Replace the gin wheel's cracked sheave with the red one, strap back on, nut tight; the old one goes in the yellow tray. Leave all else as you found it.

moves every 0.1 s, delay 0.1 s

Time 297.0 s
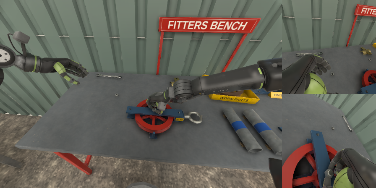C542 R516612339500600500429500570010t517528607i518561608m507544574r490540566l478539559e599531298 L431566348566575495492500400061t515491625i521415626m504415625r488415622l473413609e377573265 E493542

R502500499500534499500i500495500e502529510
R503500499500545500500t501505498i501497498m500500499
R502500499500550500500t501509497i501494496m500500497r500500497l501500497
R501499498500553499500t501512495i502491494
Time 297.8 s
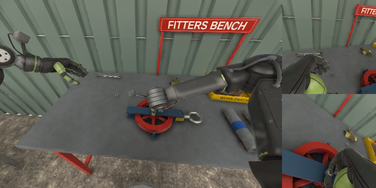C542 R516612338499600500551501586005t517531606i518559608m507544570r490540562l479540556e575540314 L431566348566575495492500400061t515491625i521415626m504415625r488415622l473413609e377573265 E493542

R500499499499554499500m500500497r500500497l500500498e451480506
R499498499499555499500e458481502
R499498499500555499500m500500497r500501497l500501498e467494502
R499499500500555500500
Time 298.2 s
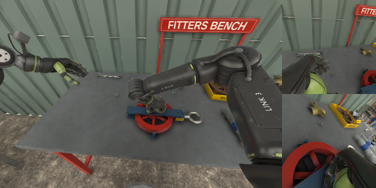C542 R516612337500600500597500524005t517532606i518560608m507544566r491540559l479540553e558535315 L431566348567574495492500400061t515491625i521415626m504415625r488415622l473413609e377573265 E493542

R499499500499555500500
R499498500499554500500m500501498r499501499l500501499
R499498500500554500500
R499498501500555500500e506509501
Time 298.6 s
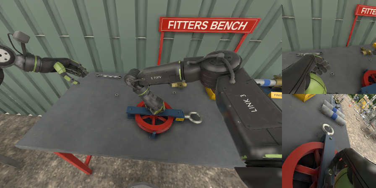C542 R515612337501600500585499447005t517532606i518560608m507544564r490542557l478541552e555541317 L431566348566575495492500400061t515491625i521415626m504415625r488415622l473413609e377573265 E493542

R499498501500555501500r500502499
R499498501500555501500
R499498501500555500500
R500498501500554500500
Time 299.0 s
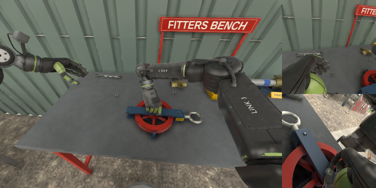C542 R515613337500600500519500402005t518532606i518560608m507545563r490543556l478542551e564544317 L431566348567574495492500400061t515491625i521415626m504415625r488415622l473413609e377573265 E493542

R500498501500554500500
R500498501500554500500
R501498501500554500500e543492484
R501498500500554500500
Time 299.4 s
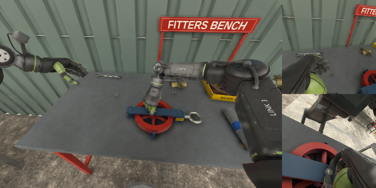C542 R515613338500600500442500418005t518532606i518560608m507545563r490543556l478542551e581543311 L431566348567575495492500400061t515491625i521415626m504415625r488415622l473413609e377573265 E493542

R501499500500555499500
R500499499499542500500
R500499499500520501500
hold
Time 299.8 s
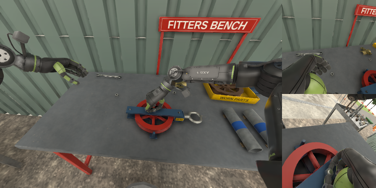C542 R515613339500600500405500469005t517532607i518560608m507545563r490543556l478542551e592539305 L431566348566575495492500400061t515491625i521415626m504415625r488415622l473413609e376573265 E493542

R499499499500501500500
hold
hold
hold
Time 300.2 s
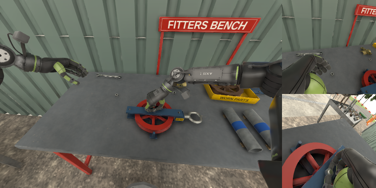C542 R515613339500600500403499475006t517532607i518560608m507545563r490543556l478542551e593538304 L431566348566575495492500400061t515491625i521415626m504415625r488415622l473413609e376573265 E493542

Rt500505498i501493497
Rt500501500i500499500
Rt500498500i500502500
R499499499501495499500t500496501i500504500
R499499499501476500500t500496499i500504499
R500499500501457500500
R500499500500448500500t500500499i499502500m500499502r500499502l500499501e459511522
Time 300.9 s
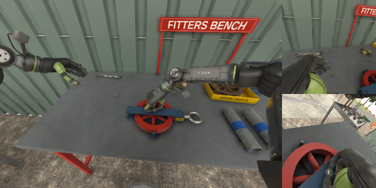C542 R515613339500600500412500453012t517528607i518564608m507545563r490543556l478542551e588542309 L431566348566575495492500400061t515491625i521415626m504415625r488415622l473413609e376573265 E493542

R500499499500445501500m500499506r500498503
R500499498501445501500m500498507r500498506l500498505
R501499497501445500500m500500506l500499504
R501499497501445500500m500500504
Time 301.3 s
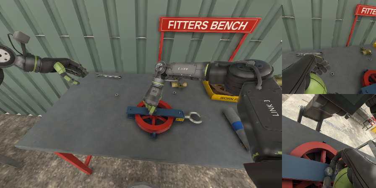C542 R515613338499600500464500407012t517528606i517566608m507543568r490541559l478540553e574544314 L431566348566575495492500400061t515491625i521415626m504415625r488415622l473413609e377573265 E493542

R501499498500445500500m500501503r500500502l500500503e460497506
R502500498500446500500m500500503r500500502l501500502
R502499498501446500500r500500502
R503499498501446500500r500500502l501500501
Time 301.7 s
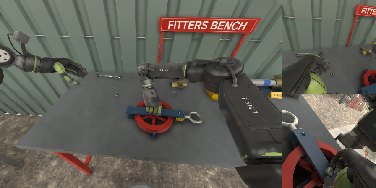C542 R515613338499600500543500410012t517528606i517566608m507544573r490541563l478540558e559543317 L431566348567574495492500400061t515491625i521415626m504415625r488415622l473413609e377573265 E493542

R502500499501446500500l500500501e489487498
R502500499501446500500
R502499499500446500500r500499501l500499501
R503500499500446500500
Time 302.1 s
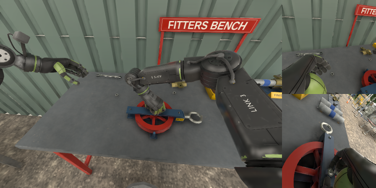C542 R515612337500600500598500479012t517528606i517566608m507543574r490541565l478540559e556537316 L431566348567574495492500400061t515491625i521415626m504415625r488415622l473413609e377573265 E493542

R503500500500446501500e515483494
R502500500500446501500
R502500500500446501500
R501500501500446501500
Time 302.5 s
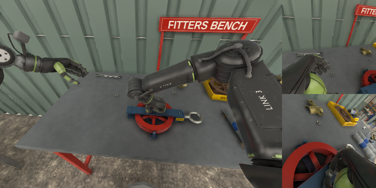C542 R516612338500600500588500548011t517528606i517566608m507543574r490540566l478539559e562531314 L431566348567574495492500400061t515491625i521415626m504415625r488415622l473413609e377573265 E493542

R501500501500447501500i500501500e539492488
R502500501500446501500
R502500501500446501500
R501500501500446501500e547502479
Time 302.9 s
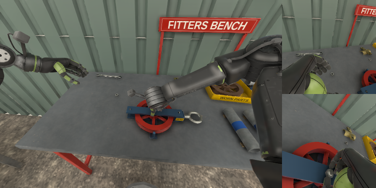C542 R516612338500600499526501597012t517528606i517566607m507543574r490540566l478539559e578528309 L431566348567574495492500400061t515491625i521415626m504415625r488415622l473413609e377573265 E493542

R501500501501447501500
R501499500500451501500e529500481
R501500500499456501500e514492486
R499499501500465501500i500500501e500482492
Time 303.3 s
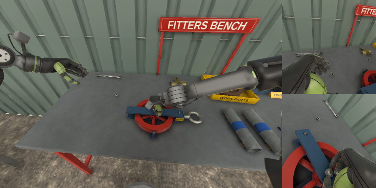C542 R516612338501600499451501587012t517528606i518566607m507543574r490540566l478539559e595529300 L431566348566575495492500400061t515491625i521415626m504415625r488415622l473413609e376573265 E493542

R499499501501482502500
hold
R501500499500500500500
hold
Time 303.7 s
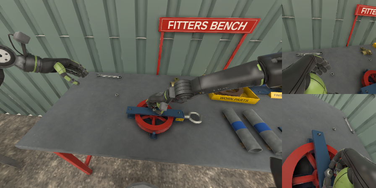C542 R516613339500600500426500567012t517528606i518566608m507543574r490540566l478539559e596525298 L431566348567574495492500400061t515491625i521415626m504415625r488415622l473413609e377573265 E493542

Ri500495500
hold
Ri500495500e500504501
Ri501495500e502507501
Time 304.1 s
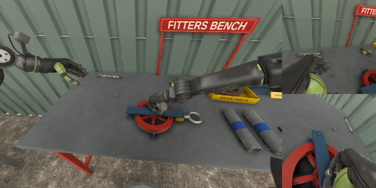C542 R516613339500600500426500567010t517528606i518562608m507543574r490540566l478539559e595525298 L431566348567575495492500400061t515491625i521415626m504415625r488415622l473413609e377573265 E493542

R501500499500506500500e506515502
R501500498500521499500t500502500i500499500e510526505
R502500498500534499500t501509497i501493496m500500498r500500499l501501499e506535510
R503500498500543500500t502516493i502487492m500500497r500500497l501500497
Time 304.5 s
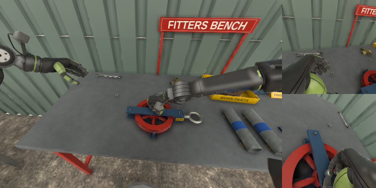C542 R516612339501600500447501585008t517529607i518560608m507543574r490540566l479539559e598535300 L431566348567574495492500400061t515491625i521415626m504415625r488415622l473413609e377573265 E493542

R502500499500549500500t503518491i504483489m500500497
R501500499500552499500m500500497r500500497l501500497
R500500499500552499500t501518490i504482489m500500497r500500497l501501497
R499500499500552499500m500500497
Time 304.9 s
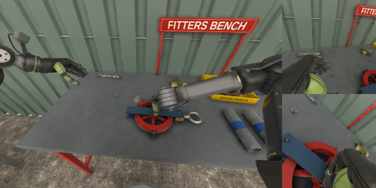C542 R516612338499600500508500600006t519531607i518560608m507543570r490540562l479539556e589537307 L431566348566575495492500400061t515491625i521415626m504415625r488415622l473413609e377573265 E493542

R499500499500553499500m500500497r500500497l500500498e451500518
R499500499499552499500t501518490m500500497r500500497l500500498
R499500499499552499500e457496509
R499500499499553499500m500500497r500501498l500501498e458489505
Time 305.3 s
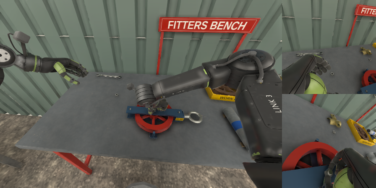C542 R516612338500600500581500559006t518531607i518561608m507543566r491540558l479540553e566536315 L431566348566575495492500400061t515491625i521415626m504415625r488415622l473413609e377573266 E493542

R499500500499552499500e464493503
R499500500499552500500e471498502
R498500500500553501500i504481488m500501499r499501499l500501499
R498500501500553501500
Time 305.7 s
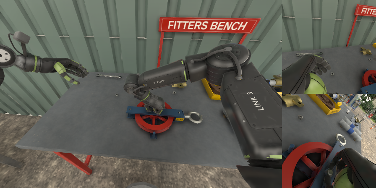C542 R516612337501600500600499496006t518531607i518561608m507544564r491541557l479541552e556534316 L431566348567574495492500400061t515491625i521415626m504415625r488415622l473413609e377573266 E493542

R498500501500552501500
R499500502500552500500r500502499l500501500e502512502
R499500502500552500500
R499500502500552501500
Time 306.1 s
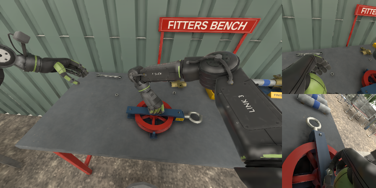C542 R515613337501600500569499427006t518531607i518561608m507544563r490542556l478542551e554540317 L431566348567575495492500400061t515491625i521415626m504415625r488415622l473413609e377573265 E493542

R500499502500553501500
R500499502500552501500
R500499503501552500500
R500499502501548500500
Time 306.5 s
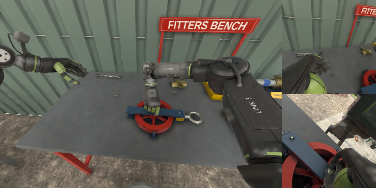C542 R515613338501600500499500400006t518531607i519561608m507544563r490543556l478542551e563543317 L431566348567574495492500400061t515491625i521415626m504415625r488415622l473413609e377573265 E493542

R501499502500541501500
R501499502500538501500
R501499502501537500500
R501499501501536500500
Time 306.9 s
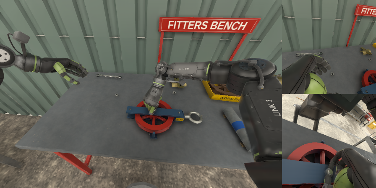C542 R515613338501600499442500418006t517531607i519561609m507544563r490543556l478542551e577543313 L431566348567574495492500400061t515491625i521415626m504415625r488415622l473413609e377573265 E493542

R501500501501536500500
R500500502500526500500
R500500502500512501500
hold
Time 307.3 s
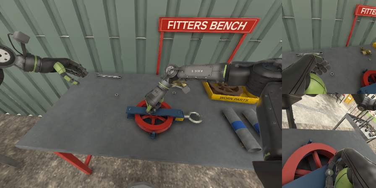C542 R515613338500600499415500448007t512531607i519562609m507544563r490543556l478542551e588541309 L430566348566575495492500400061t515491625i521415626m504415625r488415622l473413609e376573266 E493542

hold
R500499500500500500500t509518490
hold
hold
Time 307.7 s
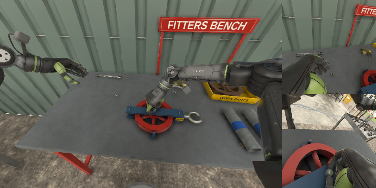C542 R516613338500600499415500447007t512531607i519561609m507544563r490543556l478542551e588541308 L431566348566575495492500400061t515491625i521415626m504415625r488415622l473413609e377573265 E493542

hold
hold
R501499499500500500500
hold
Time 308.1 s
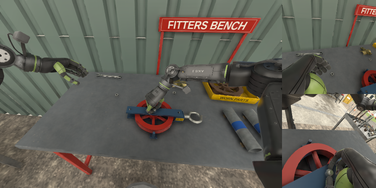C542 R516613338500600499415500447007t512531607i519561609m507544563r490543556l478542551e588541308 L431566348566575495492500400061t515491625i521415626m504415625r488415622l473413609e377573265 E493542

Rt510518489
hold
R500499499t506512494i501487493
R500500501501503500500t501502499i500498499
R499500503502504500500t499498500i500502500
Rt500496500i501504500
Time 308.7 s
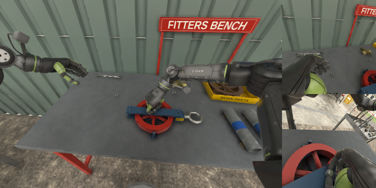C542 R515613338501600499415500448007t512531607i519562609m507544563r490543556l478542551e588541308 L431566348566575495492500400061t515491625i521415626m504415625r488415622l473413609e377573265 E493542

R500497501t500492500i500509500m500500502r500499501l500499501
R501489500t502492501i498510499m500499506r500500503l500500503
R501480498t503497499i498506499m500498507r500499504l500499504
R501473497t503500499i498501499m500499507r500497504l501498506
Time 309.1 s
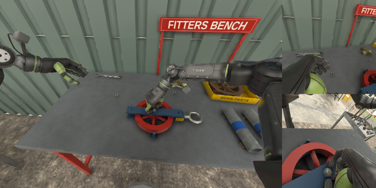C542 R515611339501600500414501449018t513524608i519570609m507544565r490542557l478542552e589540307 L431566348567574495492500400061t515491625i521415626m504415625r488415622l473413609e377573265 E493542

R502468498t502501499i499498500m499500505r500498505
R505463500500499500500t502501500r500500504l500499502
R508464503500496500500i500499500m500501502r500500504l500500502
R511476503499489500500r500500502
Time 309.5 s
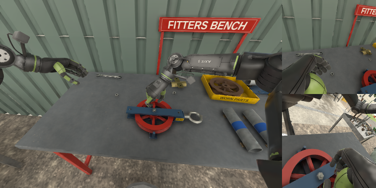C542 R517596339500600500414501449018t516524607i517570608m506543573r490541564l478540558e590533305 L431566348567574495492500400061t515491625i521415626m504415625r488415622l473413609e377573265 E493542

R513487504499484500500r500500502
R515493505499482500500r500500501
R516495506499481500500l501499501
R518496506499481499500
